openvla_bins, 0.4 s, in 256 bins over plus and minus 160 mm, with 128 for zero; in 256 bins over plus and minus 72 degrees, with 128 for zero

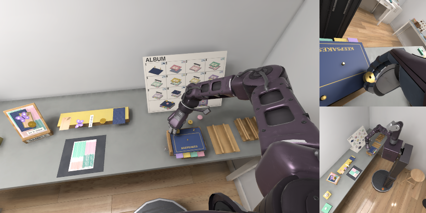R 79 109 716, 1 58 81, -72 56 -40, 18, tips 11 24 104, 20 55 105, 5 54 105, -8 34 53, -18 33 48. Base. Camera 1575, 0 -59 -81

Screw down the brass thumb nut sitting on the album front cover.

128 128 128 128 178 197 8 129 130 128 128 126 128 128 126 128 128 128 126 129 128 126 128 128 128
